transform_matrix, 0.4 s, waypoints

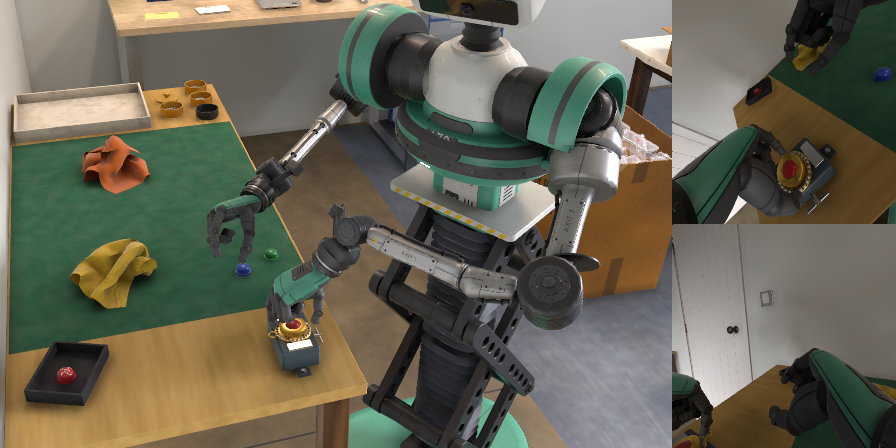R 384 -261 137, 59 57 -57, 80 -36 48, 21, tips 15 22 124, 15 73 126, 6 43 74, -10 40 66, -22 39 60. L 381 -95 70, -3 -1 -100, -76 65 2, 38, tips 15 -11 124, 15 -83 126, 6 -43 74, -10 -41 64, -21 -39 59. Base. Camera 1186 705 983, -64 -56 -53, -67 74 2
right matrix: -0.065 0.801 0.595 0.384 0.742 -0.360 0.566 -0.261 0.668 0.478 -0.571 0.137; gripper: 0.021; thumb: 0.015 0.022 0.124; index: 0.015 0.073 0.126; middle: 0.006 0.043 0.074; ring: -0.010 0.040 0.066; little: -0.022 0.039 0.060
left matrix: -0.651 -0.759 -0.027 0.381 -0.759 0.651 -0.006 -0.095 0.022 0.017 -1.000 0.070; gripper: 0.038; thumb: 0.015 -0.011 0.124; index: 0.015 -0.083 0.126; middle: 0.006 -0.043 0.074; ring: -0.010 -0.041 0.064; little: -0.021 -0.039 0.059
base: 0.000 0.000 0.000

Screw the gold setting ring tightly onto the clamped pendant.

right little: -0.021 0.039 0.060
left matrix: 0.138 -0.990 -0.024 0.381 -0.990 -0.138 -0.002 -0.097 -0.002 0.024 -1.000 0.066; ring: -0.010 -0.040 0.066; little: -0.021 -0.039 0.058
